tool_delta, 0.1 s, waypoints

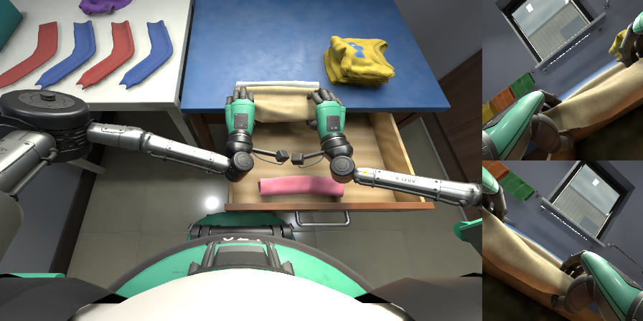R 211 438 337, -6 67 74, 0 -75 67, 47, tips 15 18 124, 21 80 126, 4 81 126, -12 79 122, -28 77 109. L 19 438 335, 5 72 69, 0 69 -72, 55, tips 15 -17 125, 21 -83 126, 4 -90 126, -12 -81 122, -28 -77 109. Base. Head 0 56. Camera 1179, 0 93 36, 100 0 0

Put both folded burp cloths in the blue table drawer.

R500497504498500500495t500501500i500498500m500499500r500498500l500501500 L500502503501500500493t500496500i500508500m500499500r500497500l500500500 B500500500 E500499
